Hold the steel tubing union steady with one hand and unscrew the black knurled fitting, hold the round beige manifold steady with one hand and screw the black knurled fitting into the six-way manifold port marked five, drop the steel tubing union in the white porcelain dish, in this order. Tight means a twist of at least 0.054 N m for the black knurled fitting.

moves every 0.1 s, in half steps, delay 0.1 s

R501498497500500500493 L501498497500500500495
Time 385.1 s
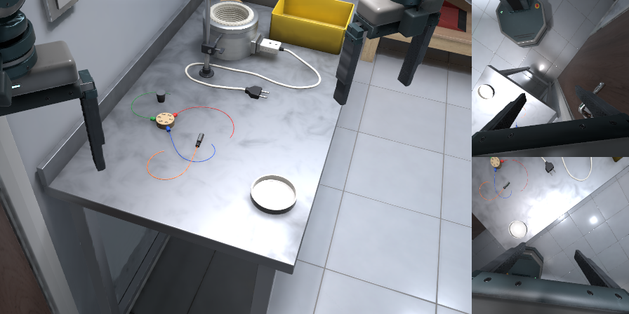C546 R567628415500600500590500543128e637595381 L446619351500600500410500457128e416587280

R486504502503504501500e488492503 L506504500508504499500e494502490
R461514510507508501485e477480503 L514510503520512496491e481502469
R428528519513516501500e459464506 L525520507536522492500e466500438
R399538528518522501486e438454508 L536528509547530489490e457518416
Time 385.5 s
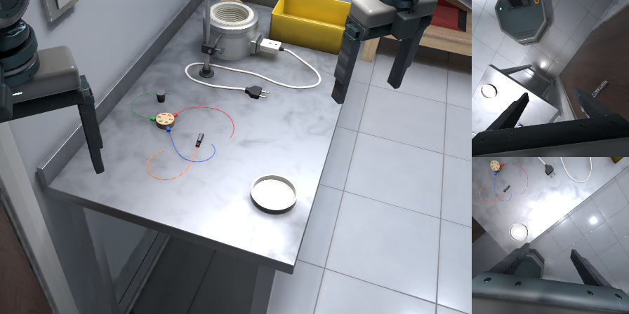C546 R563629417500600502592499540108e636594381 L448620352501600507408504461114e415587278

R380546534521528504500e415464509 L545536510559536486500e452542405
R368552541526532505485 L552540511565540484489
R362556544526534505500 L557538511570544482500
R358556543526532505486 L559534512571544484490
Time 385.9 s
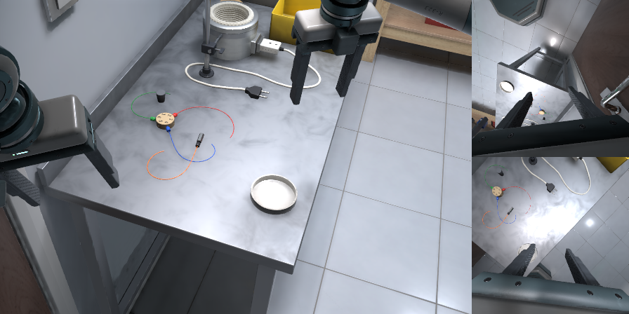C546 R543638423500599514597496524079e623588383 L455627354513591538403520486093e407593262

R358556543528532506500 L560532510573544483500
R358556543528532506485 L561530507573544483490
R360556544528534506500 L562528503573544483500
R360556544528534506489 L561526501571544484490
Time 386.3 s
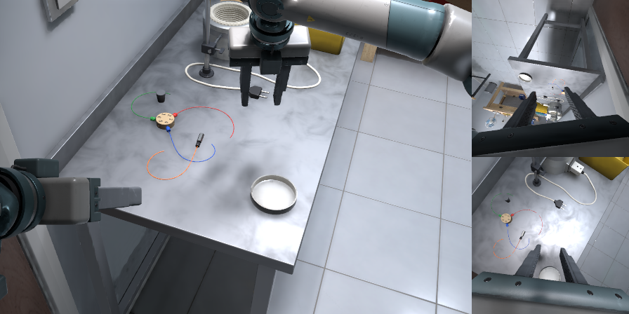C546 R518648431502596528600496504050e599591382 L466633357535566566406527522073e402609243

R379556537524528505500 L556524499567540485500
R409554527519520503500 L547520498557534487500
R437554520514516503500 L540518498551528488500
R453552517510512503495 L539516499546526490491e529600486
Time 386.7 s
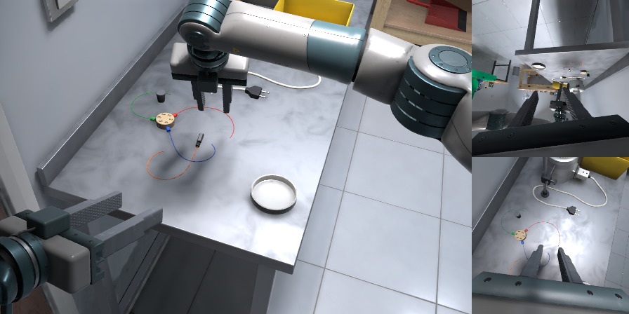C546 R498658436506592539599498487039e573596375 L474637356556536575417520552063e403622229

R466550512 L539516499544524491500e543626493
R474548506503504501500 L535516496544524491496e556642501
R486536503503504501500 L533516495542524491500e565640506
L530512494539522490500e567626511
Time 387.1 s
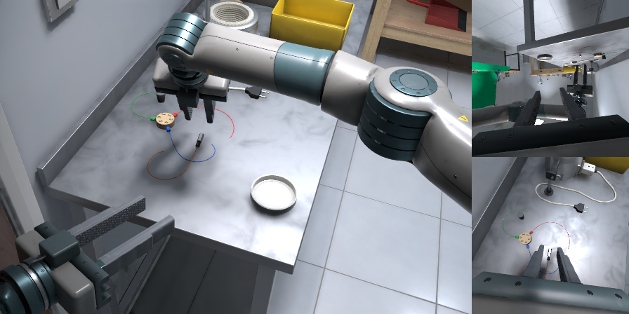C546 R491667439508591541598500482034e560602368 L481641356570511570429507570050e411646228

L524506495529516492500e555594512
R503498497 L516502496
hold
hold
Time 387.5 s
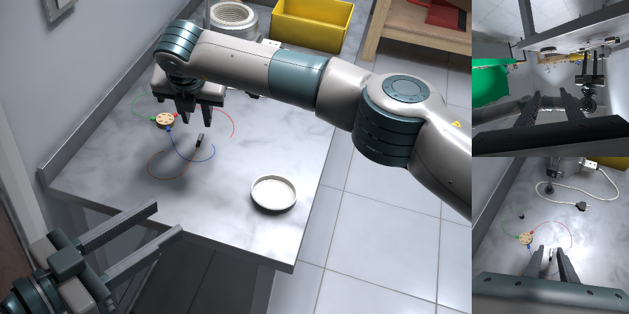C546 R491668439508591542598500482034e559603368 L484642356575500566434501575050e418657229

hold
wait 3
R506496498 L506496498
R507496497
hold
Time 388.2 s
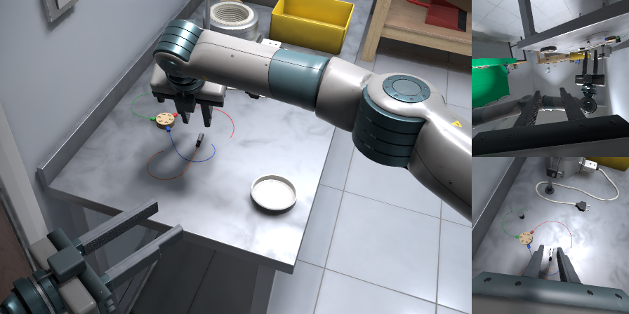C546 R491668439508591542598500482034e560603368 L484642356575500566434501575050e418658229

hold
L504498500
hold
hold
R509512505500502500494
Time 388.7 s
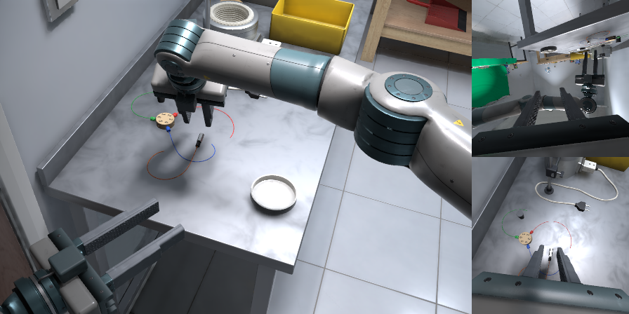C546 R491668439508591542598500482034e560603368 L484642356575500566434501575050e418658229

R514528514500506500490
R516540513
R509542507
R506530500
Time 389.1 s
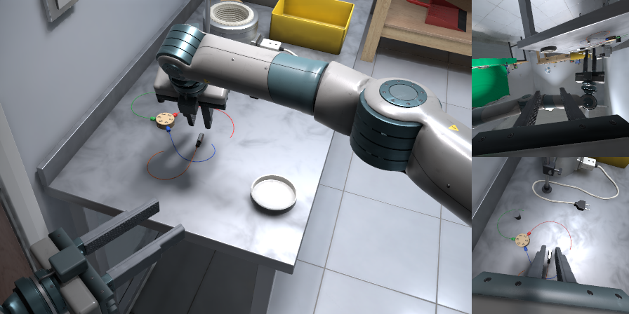C546 R492672441509591541598500479024e559605367 L484642356575500566434501575050e418658229

hold
hold
hold
hold
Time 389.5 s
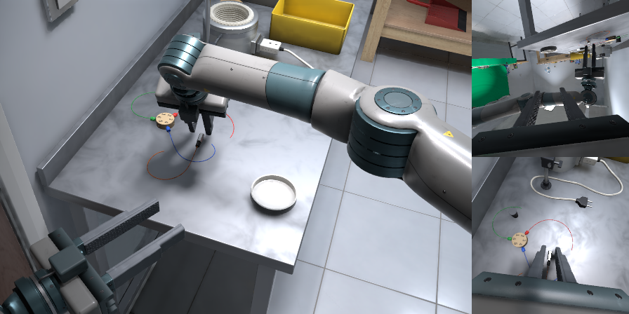C546 R493676441509591542598500479024e558607367 L484642356575500566434501575050e418658229

R504502498
R504506498
R503510497
R503510497
R505510496
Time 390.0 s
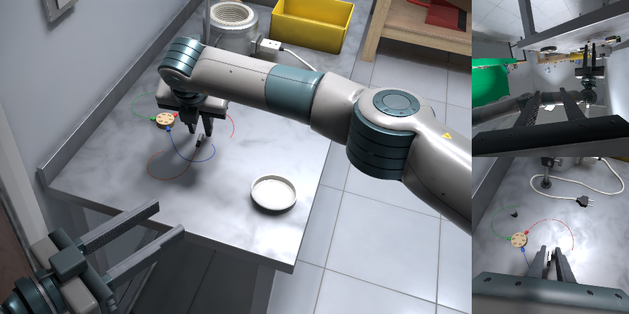C546 R493678441509591541598500479024e558608366 L484642356575500566434501575050e418658229

R506510498
R506510498
R504510498
R503510497
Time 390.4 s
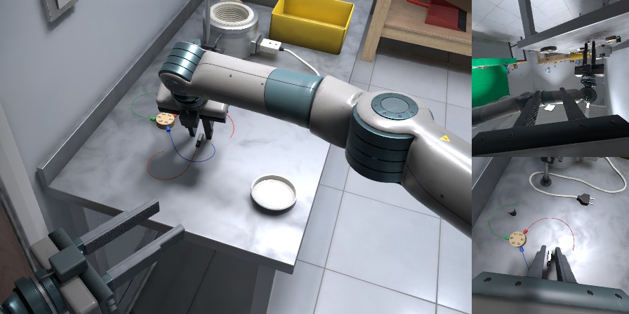C546 R493680441509591541598500479024e558609366 L484642356575500566434501575050e418658229

R503512497
R503498497
hold
hold
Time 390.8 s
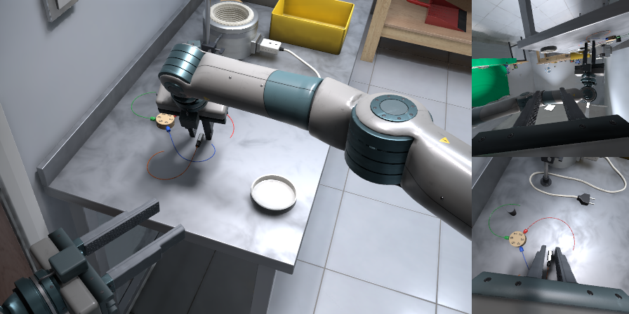C546 R493680441509590542598500479024e558609366 L484642356575500566434500575050e418658229

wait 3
R503496497
hold
R504494498
hold
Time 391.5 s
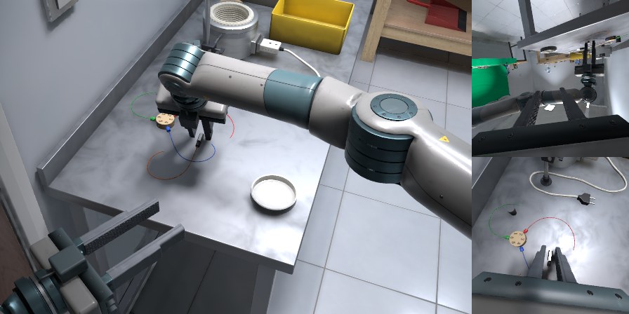C546 R493680441509591541598500479024e558609366 L484642356575500566434501575050e418658229

hold
hold
R505498496
R505498496500500500476
hold
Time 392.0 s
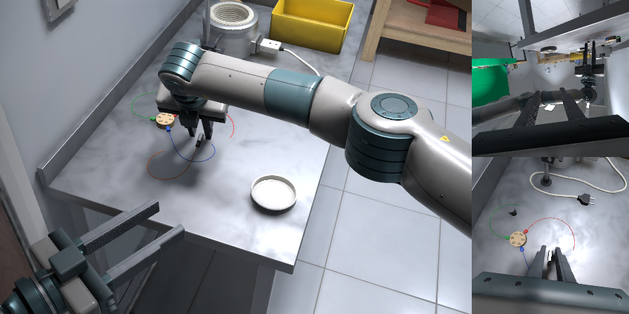C546 R493680441509591541598500479024e558609366 L484642356575500566434501575050e418658229

R505498496
hold
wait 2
R503472497
R505442496500502500500
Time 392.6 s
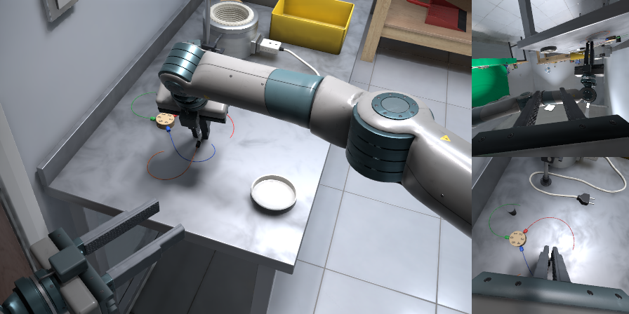C546 R493679441509591541598500479010e558609366 L484642356575500566434501575050e418658229

R505408496
R508388492500504500500
R509372481500506500500
R516368465500512500500
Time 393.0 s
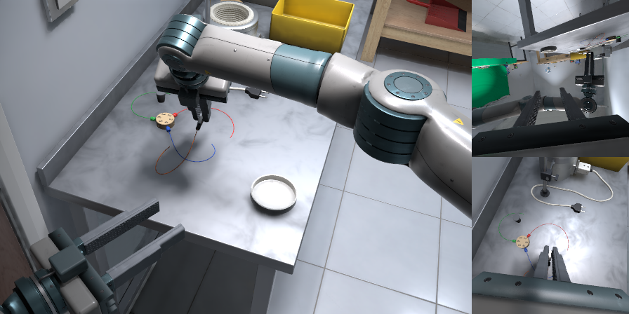C546 R493661440510590542597500477010e561599368 L484642356575500566434501575050e418658229

R530390436498522501500
R542422407498530501500
R553454383497538499500
R559472365497542499500e547476520
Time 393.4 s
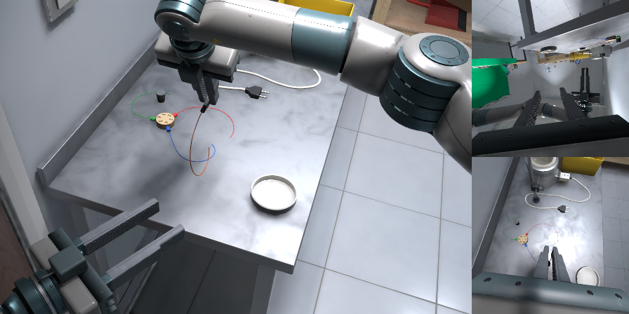C546 R498647429514590540594501465010e567590372 L484642356575500566434501575050e418658229

R562482356497546499500e541452511
R565486352497546499500e531424502
R564490357497546499500e523410493
R562492366497544497500e515404483
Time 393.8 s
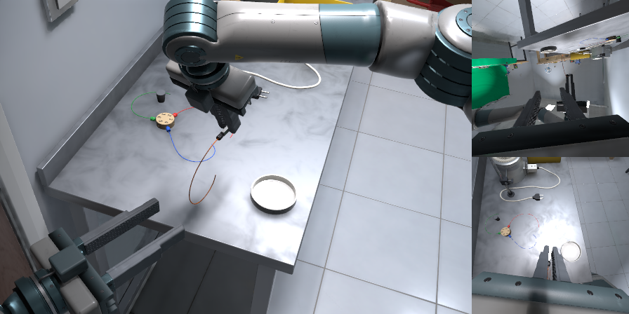C546 R508643405524590536582502442010e576582375 L484642356575500566434501575050e418658229

R553494387495538498500e504416479
R541494412496530500500e502442484
R527496444
R514498471497510499500
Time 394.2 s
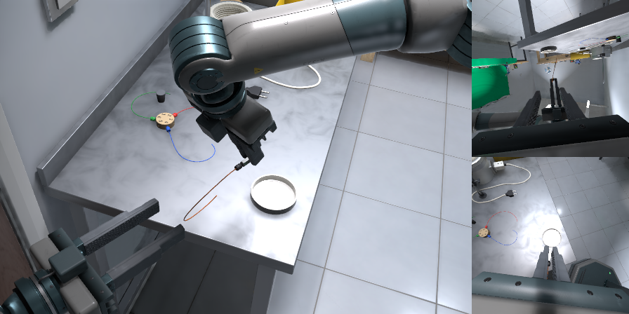C546 R516642387531590530568501427010e579567372 L484642356575500566434501575050e418658229

R506500489
hold
hold
hold
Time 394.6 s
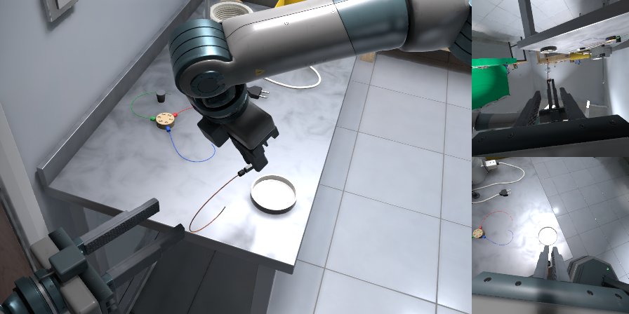C546 R517642384533590528566499425010e579566372 L484642356575500566434501575050e418658229

R504498498501500502500
hold
hold
hold
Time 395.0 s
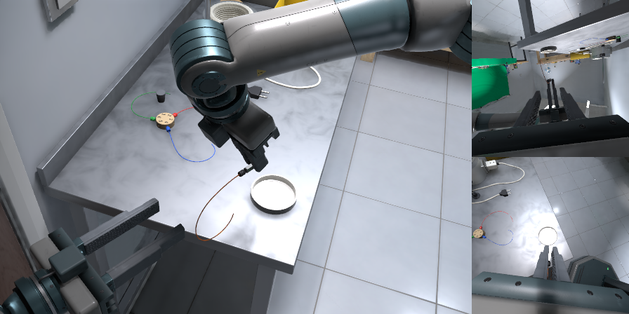C546 R517642384532591528566500425010e579566372 L484642356575500566434501575050e418658229

hold
hold
hold
hold
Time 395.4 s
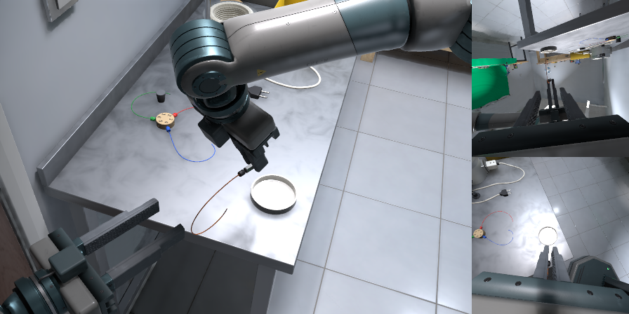C546 R517642384532591528566500425010e579565372 L484642356575500566434501575050e418658229

hold
hold
hold
hold
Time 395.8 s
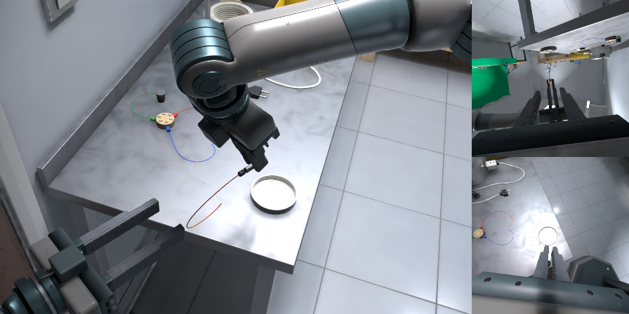C546 R517642384532591528566500425010e579565372 L484642356575500566434501575050e418658229

hold
hold
L515498511500500500497
L531498524
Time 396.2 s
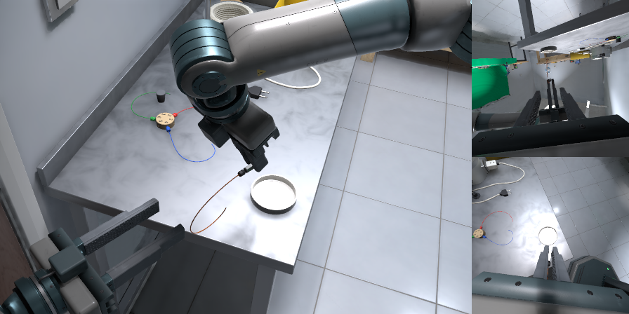C546 R517642384532591528566500425010e579565372 L485642356575500566434501575047e418658229

L549498540500500500494
L563500552500500500486
L573498563e516504582
L579498567500500500494
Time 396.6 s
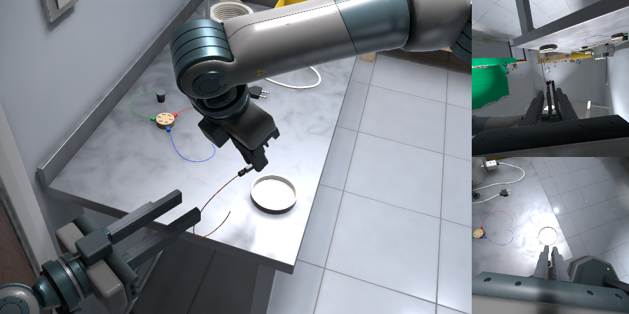C546 R517642384532591528566500425010e579566372 L494642365575499566434501575033e421660240

L578498563
L571498557501500502496
L558498547
L548498537499498503497
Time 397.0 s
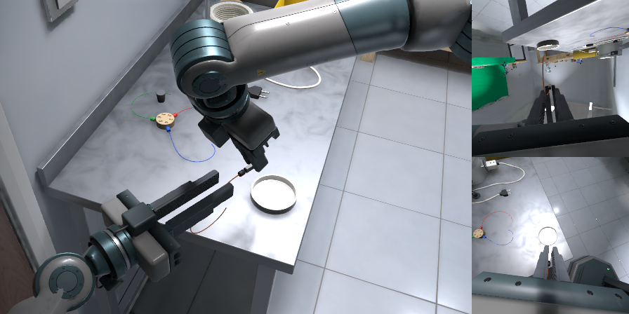C546 R517642384532591528566500425010e579565372 L505642374576499566434500576023e424660251

L537498528498498501500
L531496522504498505500
L521498513534500531500e517512521
L511498506568500561500e525526509
